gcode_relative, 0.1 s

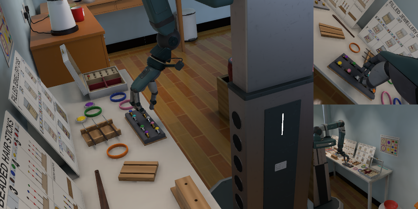R 11 402 72, 0 0 -100, -8 100 0, 16, tips 15 31 124, 24 62 125, 7 63 125. Base. Camera -973 594 615, 86 -20 -47, -29 -95 -14

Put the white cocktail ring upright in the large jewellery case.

G91 G1 X0.7 Y-0.2 Z-8.7 A0.0 B0.0 C-0.3 S15.6
